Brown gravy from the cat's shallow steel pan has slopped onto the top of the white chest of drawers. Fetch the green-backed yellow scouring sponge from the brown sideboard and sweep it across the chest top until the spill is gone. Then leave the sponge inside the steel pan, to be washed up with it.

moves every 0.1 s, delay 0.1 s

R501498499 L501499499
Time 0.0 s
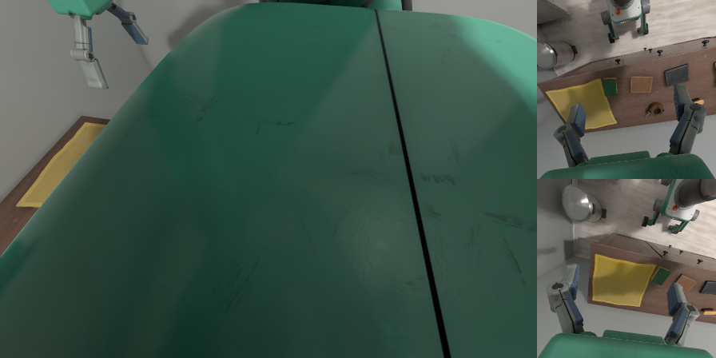C558 R438554341500600500482500402116e482453285 L414554261500600500482500402116e437467186 E420558

E500495
E500481
L501498498 E500459
E500434
E500409
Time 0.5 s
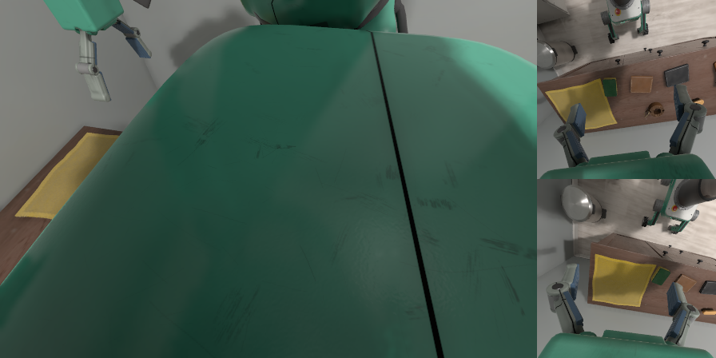C553 R438556340500600500482500402116e482454284 L414556260500600500482500402116e437469184 E420552

E500386
E527393
E580428
E631465
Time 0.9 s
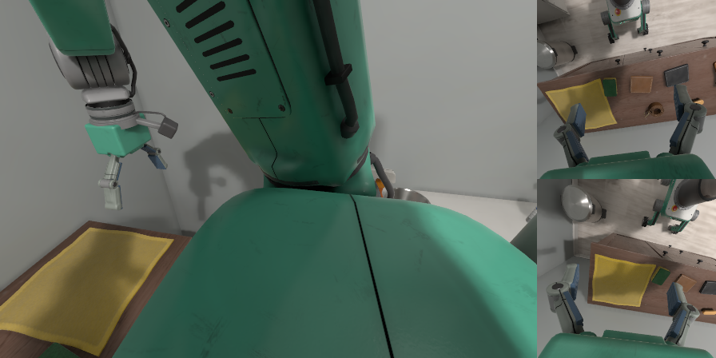C530 R440564337500600500480500402116e483463280 L415564258500600500480500402116e437477182 E421530

E665488
E680497
E684499
E682500
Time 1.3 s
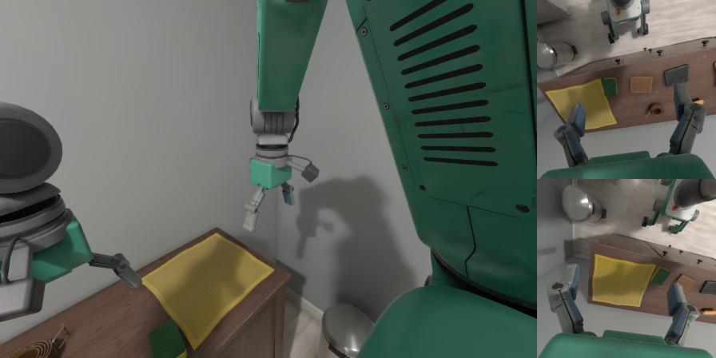C524 R526567349500600500421500438116e522466277 L455567305500600500421500438116e422480233 E461523

E675500
E636527
E583567
E537594
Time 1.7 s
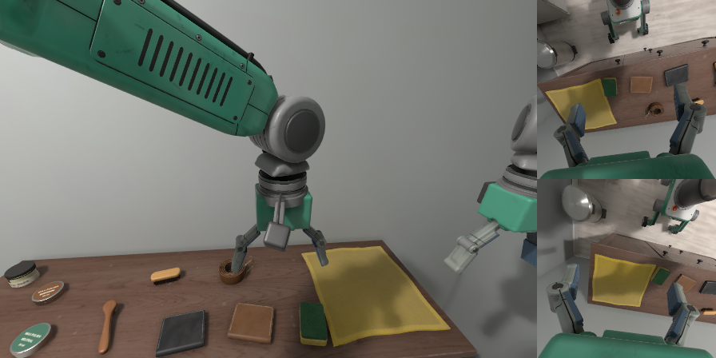C525 R594567308500600500400500498116e548465254 L511567316500600500400500498116e442479278 E498524

E512597
E504582
E501559
hold
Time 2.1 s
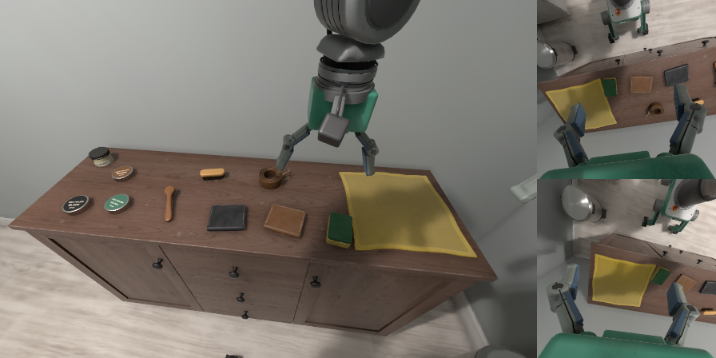C547 R604558298500600500401500511116e551457250 L522558316500600500401500511116e449471287 E506546

hold
hold
hold
hold
